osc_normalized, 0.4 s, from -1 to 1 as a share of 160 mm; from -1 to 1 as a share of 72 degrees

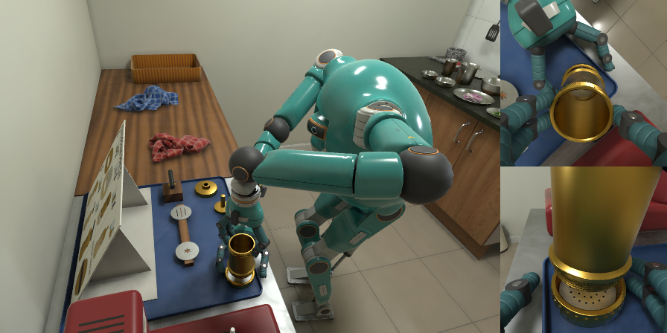R 410 430 26, 7 95 -29, 99 -4 12, 91, tips 0 -55 145, 12 53 147, -12 53 147. L 414 437 134, -2 -1 -100, -79 61 1, 55, tips 0 35 145, 12 -37 146, -12 -37 146. Camera 463 943 737, -8 -80 -59, -100 5 7

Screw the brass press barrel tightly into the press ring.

[0.000, 0.000, 0.000, 0.000, 0.000, 0.000, -0.02, 0.000, 0.152, -0.005, 0.000, 0.000, 0.000, 0.000, -0.102, -0.006, 0.000, 0.000, 0.000, 0.000, 0.000, 0.000, 0.37, 0.000, 0.000, 0.000, 0.000, 0.000, 0.000, 0.000, 0.000, 0.000]
